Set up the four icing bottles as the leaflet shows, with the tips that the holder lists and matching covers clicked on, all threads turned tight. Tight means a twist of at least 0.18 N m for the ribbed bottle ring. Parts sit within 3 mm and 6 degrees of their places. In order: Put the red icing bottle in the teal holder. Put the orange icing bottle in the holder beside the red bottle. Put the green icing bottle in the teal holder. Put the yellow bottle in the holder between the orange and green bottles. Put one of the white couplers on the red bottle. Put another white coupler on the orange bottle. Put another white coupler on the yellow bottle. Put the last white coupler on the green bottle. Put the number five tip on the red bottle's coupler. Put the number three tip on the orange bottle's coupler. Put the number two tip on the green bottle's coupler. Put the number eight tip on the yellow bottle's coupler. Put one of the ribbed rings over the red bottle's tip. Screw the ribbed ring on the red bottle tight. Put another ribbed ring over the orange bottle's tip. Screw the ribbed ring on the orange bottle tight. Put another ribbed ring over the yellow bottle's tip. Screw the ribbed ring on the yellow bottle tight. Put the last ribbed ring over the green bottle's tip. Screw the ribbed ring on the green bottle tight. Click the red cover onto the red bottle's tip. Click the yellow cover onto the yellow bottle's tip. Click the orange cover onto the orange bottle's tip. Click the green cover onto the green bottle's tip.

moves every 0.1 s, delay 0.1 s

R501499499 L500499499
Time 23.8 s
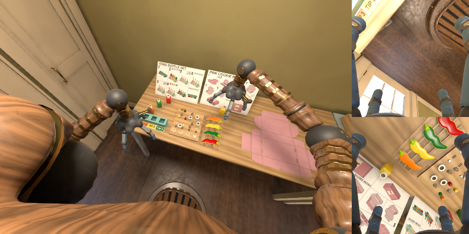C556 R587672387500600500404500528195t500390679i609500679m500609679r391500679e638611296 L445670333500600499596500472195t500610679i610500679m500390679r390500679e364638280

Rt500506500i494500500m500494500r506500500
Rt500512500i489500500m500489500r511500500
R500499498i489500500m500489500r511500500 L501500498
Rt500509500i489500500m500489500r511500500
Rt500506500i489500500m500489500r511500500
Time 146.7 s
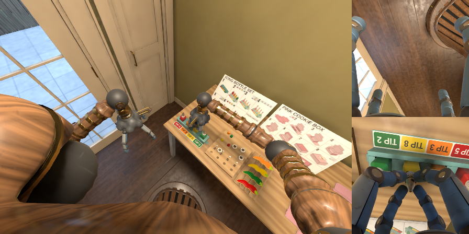C556 R541707367501600500489500599027t500476678i524500679m500523678r477500678e615640293 L445670333500600499596500472195t500610679i610500679m500390679r390500679e365638280

R504478498
R511477494500498500500
R520481489500496500500e519492493
R532488484500487500500
R541494481500474500500
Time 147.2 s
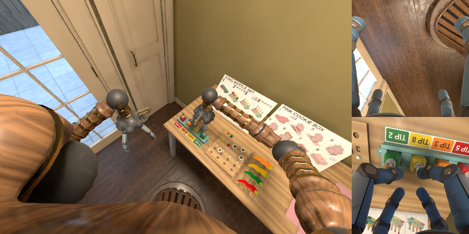C556 R548697364501600501482499598041t500469678i530500679m501530679r470500678e620637292 L445670333500600499596500472195t500610679i610500679m500390679r390500679e365638280

R545499478499466500500
R546502477499462500500e540479476
R545507478499461500500e538477476
R544514480499461500500e533479476
R543519480499460500500e529480476
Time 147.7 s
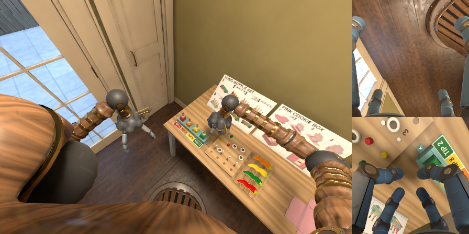C556 R572699353500600501424499565041t500469678i530500679m501530679r470500678e642628278 L445670333500600499596500472195t500610679i610500679m500390679r390500679e364638280

R542521480499460499500e526480477
R541522480499461500500e524480478
R541523480500461500500e522479479
R541522480500463500500
R539521480500466500500
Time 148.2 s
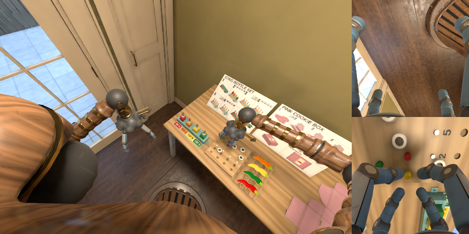C556 R595711343500600500400500493041t500469678i530500679m501530679r470500678e657616264 L445670333500600499596500472195t500610679i610500679m500390679r390500679e364638280

R533521484500476500500
R524520488500488499500
R514517492500496499500
R506513496500499500500
R502507499
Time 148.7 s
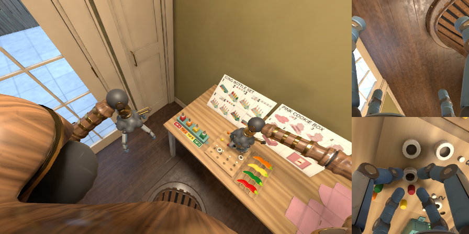C556 R609723336500600500407500463041t500469678i530500679m501530679r470500678e662612255 L445670334500600499596500472195t500610679i610500679m500390679r390500679e364638280

hold
hold
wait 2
R499504499
R498509499
R498511499
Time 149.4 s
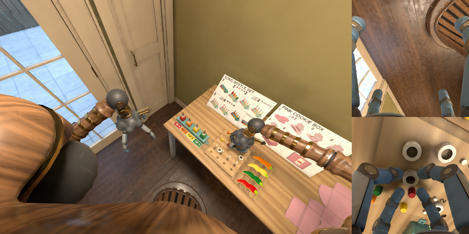C556 R609725336500600500407500463041t500469678i530500679m501530679r470500678e661614255 L445670334500600499596500472195t500610679i610500679m500390679r390500679e364638280

R500509499
R500505499
R500501499
hold
hold
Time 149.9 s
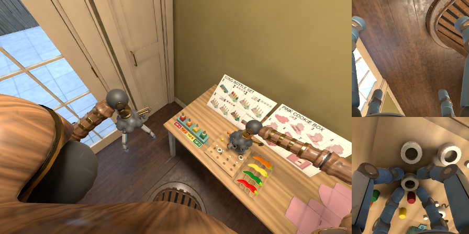C556 R609729336500600500407500463041t500469678i530500679m501530679r470500678e660616255 L445670333500600499596500472195t500610679i610500679m500390679r390500679e364638280

Rt500502500i497500500m499498500r502500500
Rt500504500i495500500m499496500r504500500
hold
Rt500504500i495500500m500496500r504500500
R500499500500501500500t500504500i495500500m500496500r504500500
Rt500504500i495500500m500496500r504500500
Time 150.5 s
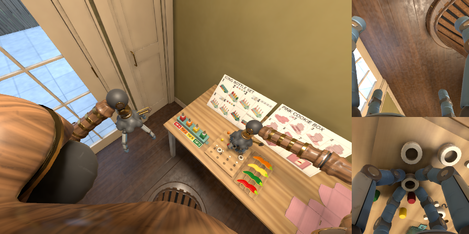C556 R609729336500600500407500464032t500474679i525500679m500526679r474500678e660616255 L445670333500600499596500472195t500610679i610500679m500390679r390500679e364638280

R500495499t500499500i499500499m500495500r499500500
R499490499500499499500t500502499i496500498m500497499r503500499
R495482501t500505497i491500495m500493496r508500496
R490475505500499500500t500508497i489500495m501491495r511500495
R480472512500495500500t500506497i491500496m501493496r508500496
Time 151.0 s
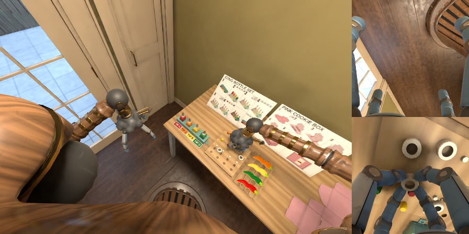C556 R608723337501600500407501463029t500475678i524500679m499524679r475500679e661614256 L445670333500600499596500472195t500610679i610500679m500390679r390500679e364638280

R470473518500489500500
R463475522500483500500i491500496m500492496r509500496e490485540
R461477523499479500500
R460478524500476500500t500506497i490500495m500491496
R461478523500475501500t500507497i488500495m500490495r510500495
